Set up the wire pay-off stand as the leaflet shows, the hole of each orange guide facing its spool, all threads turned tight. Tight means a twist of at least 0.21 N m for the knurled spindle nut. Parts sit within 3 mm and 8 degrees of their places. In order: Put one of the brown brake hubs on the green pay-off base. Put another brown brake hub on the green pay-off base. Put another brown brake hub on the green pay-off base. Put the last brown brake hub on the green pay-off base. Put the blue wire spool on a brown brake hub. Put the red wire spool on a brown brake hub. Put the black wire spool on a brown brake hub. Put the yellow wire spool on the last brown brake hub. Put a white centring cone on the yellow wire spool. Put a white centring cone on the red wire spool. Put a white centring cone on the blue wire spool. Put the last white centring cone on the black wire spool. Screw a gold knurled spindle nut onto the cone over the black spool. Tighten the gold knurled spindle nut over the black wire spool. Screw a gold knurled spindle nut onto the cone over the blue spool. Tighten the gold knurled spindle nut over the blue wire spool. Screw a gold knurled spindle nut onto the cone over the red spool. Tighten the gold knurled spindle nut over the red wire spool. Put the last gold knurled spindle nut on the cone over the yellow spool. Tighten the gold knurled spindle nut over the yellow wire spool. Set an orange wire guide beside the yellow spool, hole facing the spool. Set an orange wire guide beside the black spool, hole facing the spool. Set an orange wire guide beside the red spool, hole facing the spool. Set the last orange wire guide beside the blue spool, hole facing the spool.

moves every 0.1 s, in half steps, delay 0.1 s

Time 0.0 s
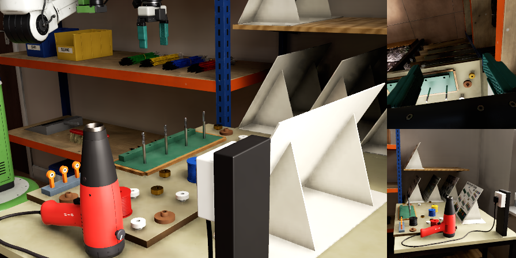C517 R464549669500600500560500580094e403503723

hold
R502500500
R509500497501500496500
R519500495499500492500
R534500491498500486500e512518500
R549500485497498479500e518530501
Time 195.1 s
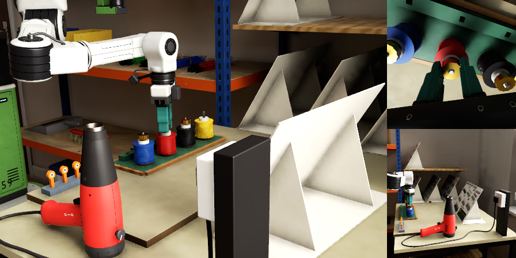C517 R477598579501600500528500596028e405539532

R498500500500616500500e499520504
R498500500502616500500
R498500500502616500500
R498500500502616500500e499520504
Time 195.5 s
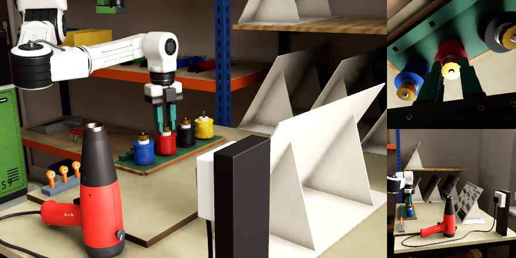C517 R477598579500600500590500543028e404543532

R498500500500616500500
R498500500500590500500
R498500500500546500500
hold
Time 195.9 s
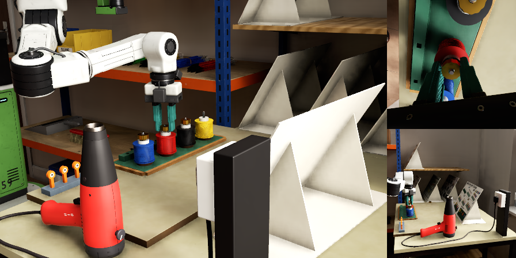C517 R477598579500600500596500473028e404548533

hold
hold
R498500500500500500510
R498500500500500500508
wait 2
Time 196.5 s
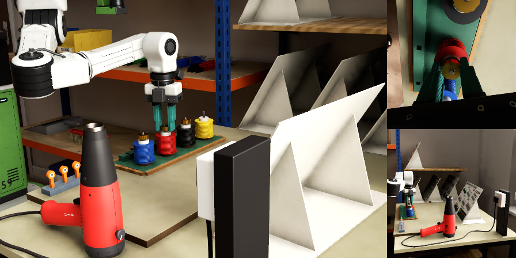C517 R477598579500600500596500470028e404548533

R500498502500498500500
hold
R500498500500474500500
R500500500500428500500e501480496
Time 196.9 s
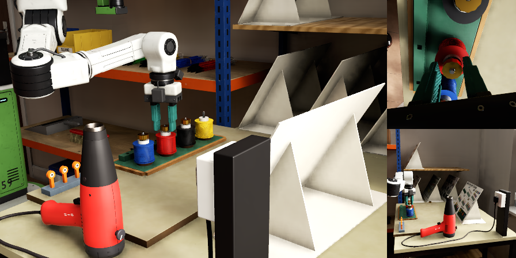C517 R477598579500600500596500471036e404548533

R500500500500396500500
R500500500500384500500
R500500500500382500500e503476496
R500498500500382500500
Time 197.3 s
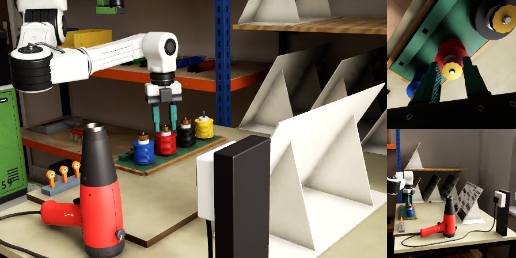C517 R477598580500600500594500535036e404544533

R500498500500382500500
R500500500500382500500e504480499
R500500500500382500500
R500498500500382500500e504478499
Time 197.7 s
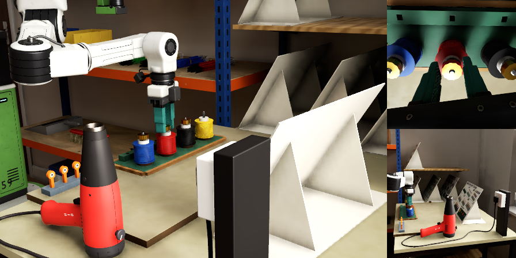C517 R477598579500600500534500594036e405540532

R500500500500384500500
R500498500500384498500e500478498
R500500500500382498500
R500498500498382498500
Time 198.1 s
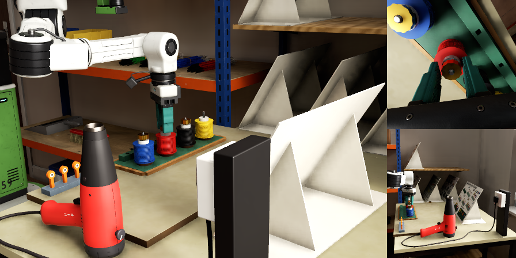C517 R477598579500600500452500588036e405536531

R500500500498382500500e502478498
R500500502500382500500
R500498502500382500500
R500498500500382500500
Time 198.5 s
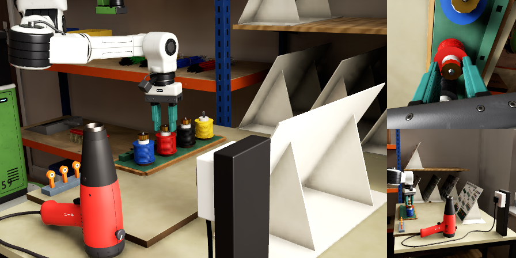C517 R477598579500600500402500521036e406532531

R500498500500382500500e504482501
R500500500500384500500
R498500500498384498500
R498500500500382498500e500484498
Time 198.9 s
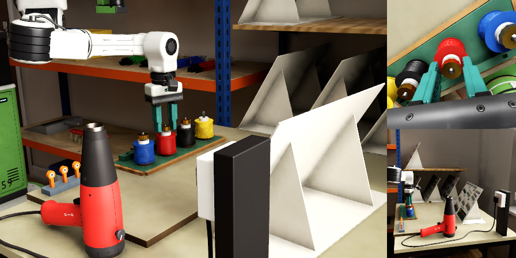C517 R477598580500600500420500440036e406528531

R500498500500408500500
R500498500500454500500
R500500500
hold
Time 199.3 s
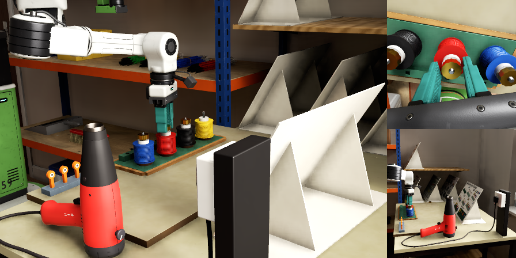C517 R477598580500600500471500404036e406526531

R500500500500500500500
hold
R500498500500500500464
hold
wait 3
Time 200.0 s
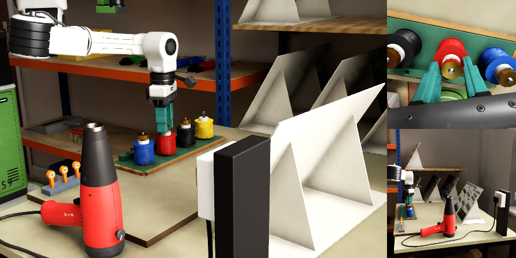C517 R477598579500600500472500404036e406526531

hold
hold
hold
R500500500500508500500
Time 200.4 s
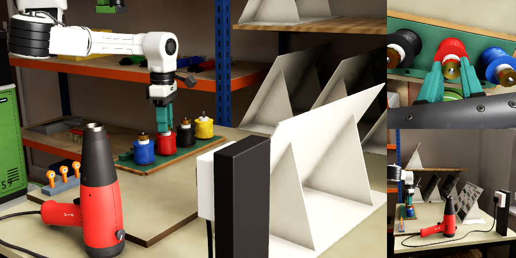C517 R477598580500600500472500404028e406526531

R500500500500548500500
R500500500500590500500e500510500
R500500500500612500500
R500500500500618500500
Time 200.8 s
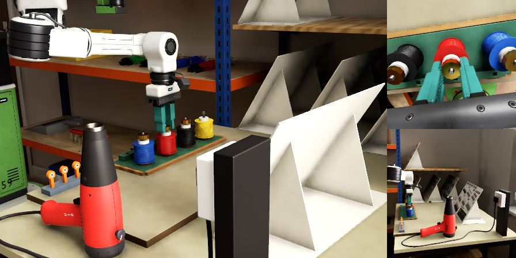C517 R477598580500600500434500425028e406527531

R498500500500618500500e496516499
R498500500500618500500
R498500500502618500500e496510499
R498500500502618500500
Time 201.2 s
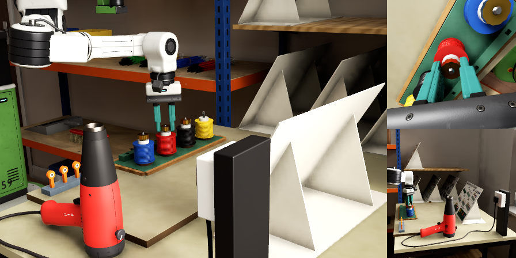C517 R477598580501600500400501501028e406531531

R498500500500618500500
R498500500500618502500
R498500500500618502500e502518502
R498500500502618500500
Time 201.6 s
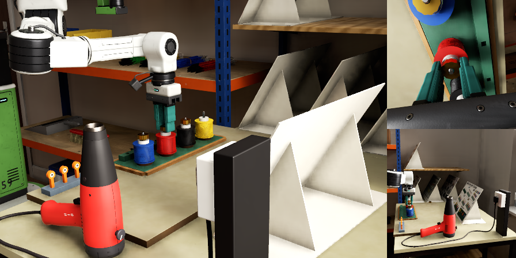C517 R477598580501600500436500577028e405535531

R498500500502616500500e498516502
R498500500502616502500
R498500500502618502500
R498500500500618500500e498516502
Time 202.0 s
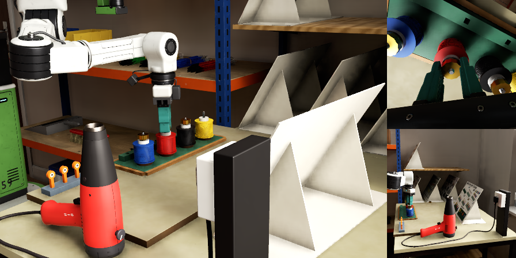C517 R477598579500600500515500599028e405538532

R498500500500618500500
R498500500502618500500
R498500500502618500500e497522504
R498500500502618500500
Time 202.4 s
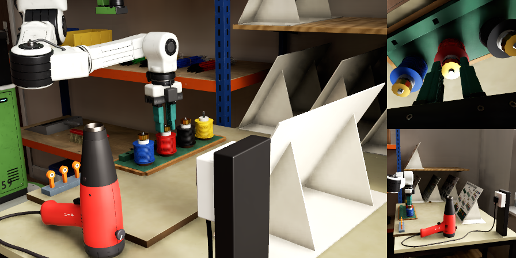C517 R477598579500600500585500553028e405543532

R498500502500618500500
R498500500500610500500e501522506
R498500502500570500500
hold
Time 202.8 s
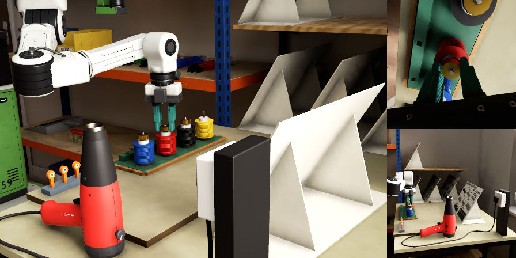C517 R477598579500600500597500476028e404547533

R498500500500504500500
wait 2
R498500502500500500510
R498500502500498500508
hold
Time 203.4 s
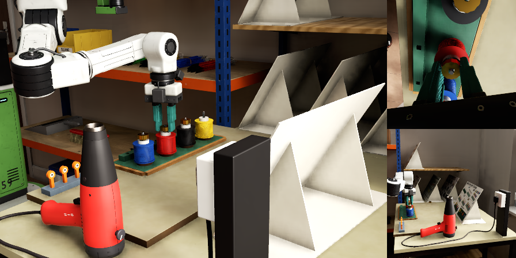C517 R477598579500600500596500471028e404548533

R500500500
R502500500500474500500
R500500500500430500500
R500500500500396500500e499476494
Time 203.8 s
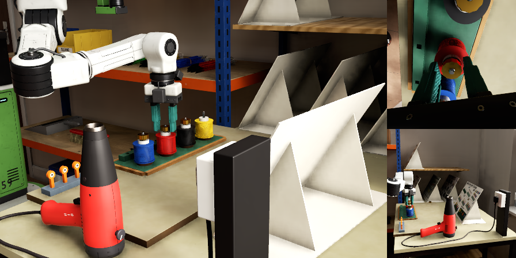C517 R477598579500600500597500478036e404548533

R500498500500384500500
R500498502500382500500
R500500502500382500500e501478496
R500500500500382500500
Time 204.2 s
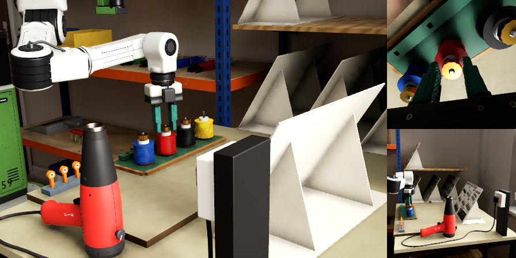C517 R477598580500600500584500554036e405544532

R500498500500382500500
R500498500500382500500e501476496
R500498500500382500500
R498500500500382500500
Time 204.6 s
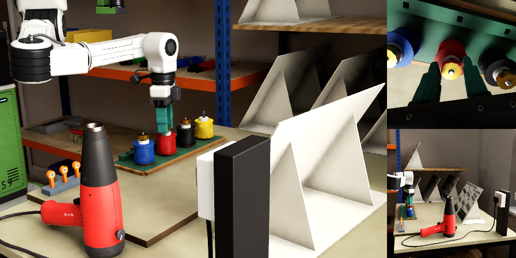C517 R477598579500600500514500599036e405539532

R500500500500384500500e502478498
R500500500498384500500
R500498500500382498500
R498500500500382500500e498484498
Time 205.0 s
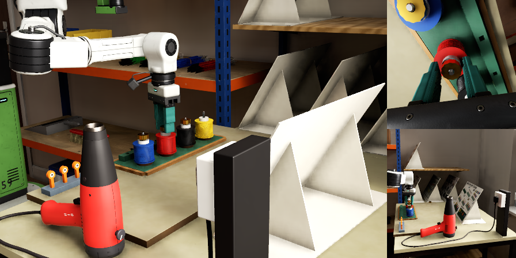C517 R477598579500600500434500576036e405534531

R500500500500382500500
R502500502500382500500e502480498
R500498500500382500500
R500498500500382500500
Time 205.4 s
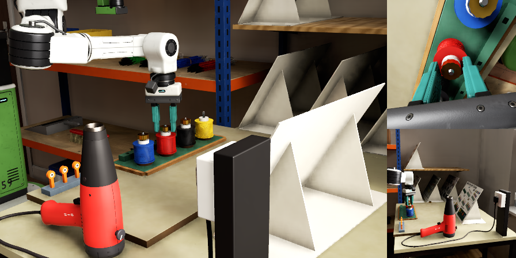C517 R477598580500600500400500499036e406531531

R500498500500384498500e502482500
R500500500500384498500
R498500500500382500500
R498500500500408500500
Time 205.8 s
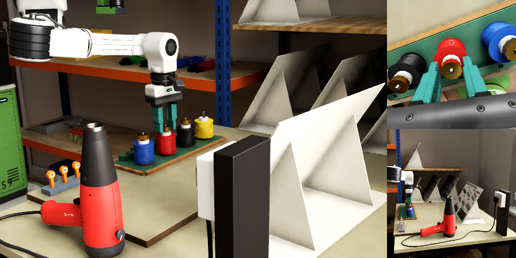C517 R477598580500600500435500424036e406527531

R500498500500454498500
hold
R500498500500498500500
hold
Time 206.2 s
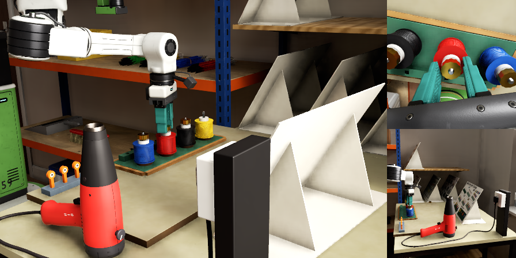C517 R477598579500600500471501404036e406527531

hold
R500500500500502500464
hold
hold
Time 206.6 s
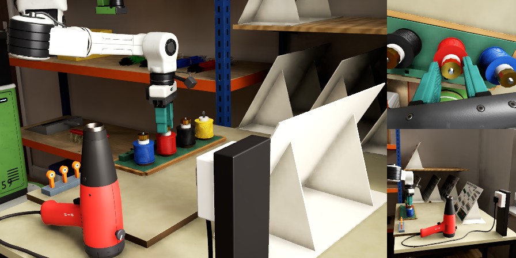C517 R477598579500600500471500404036e406527531

hold
hold
hold
R500500500498508500500e500492498
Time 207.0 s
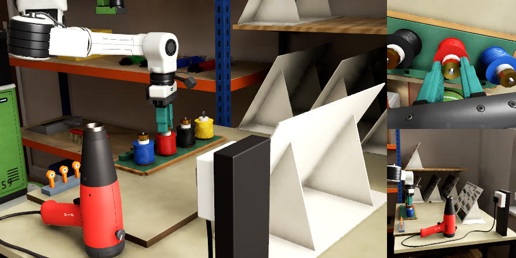C517 R477598580500600501471501404028e406527531

R500500500500548500500e500498500
R500500500500592500500
R500500500500614500500
R500500500500618500500e498516500
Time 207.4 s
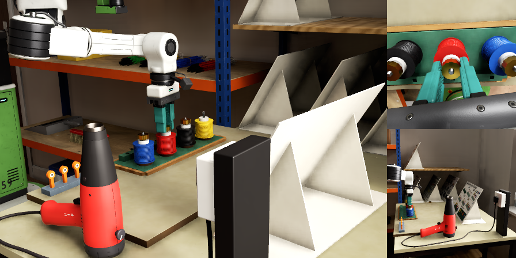C517 R477598580500600500441500419028e406527531

R500500500500618500500
R500500500500620500500
R498500500500620500500e496514499
R498500500502620500500
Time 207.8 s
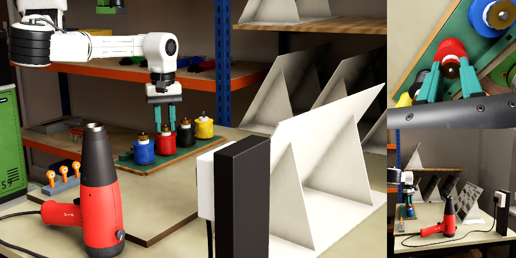C517 R477598580500600500400500492028e406531531

R498500500502618500500
R498500500500618500500e496514499
R498500500500620502500
R498500500500620502500
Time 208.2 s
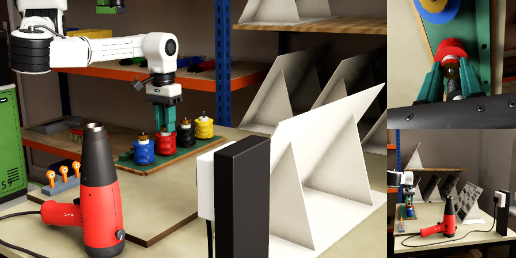C517 R477598580501600500429500571028e405534531

R498500500502620500500
R498500500502620500500e496518501
R498500500502618502500
R498500500500618502500
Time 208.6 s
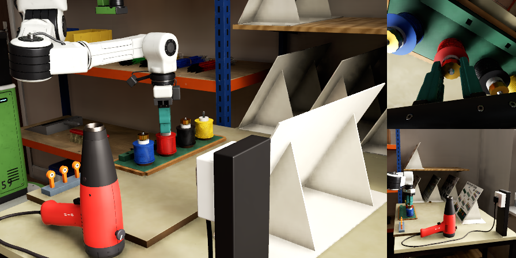C517 R477598579501600500509500600028e405539532

R498500500500620500500e499522504
R498500500500620500500
R500500500502620500500e497522504
R500500500500614500500
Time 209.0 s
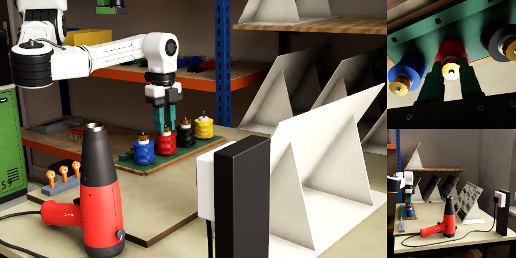C517 R477598580500600500581500558027e405543532

R500500498500574500500
R498500500500530500500
hold
hold
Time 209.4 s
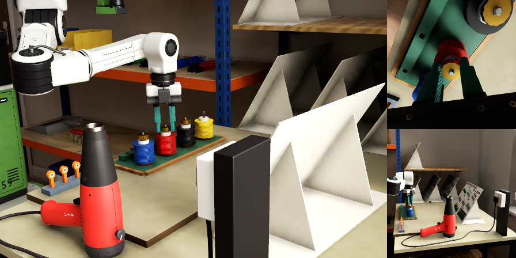C517 R477598580500600500600500508028e404546533

R498500500500500500516
hold
hold
hold
hold
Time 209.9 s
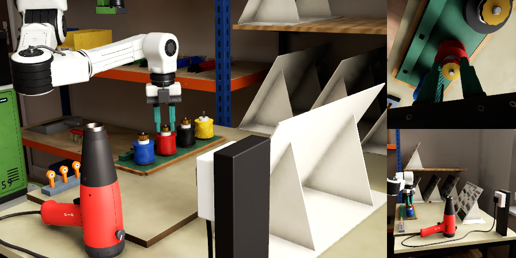C517 R477598579500600500600500507033e404547533

hold
R500496500
R502478502
R507460507500496500500
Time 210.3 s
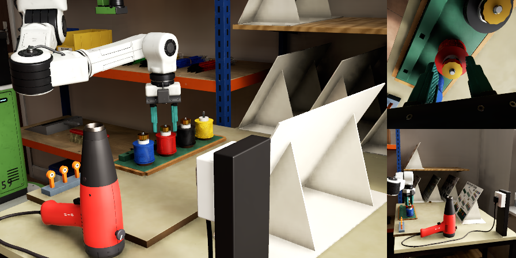C517 R477598579500600500600500508044e404546533

R525442520498482500500
R545436535500462500500e567448510
R565448552500438500500
R577468564500420500500
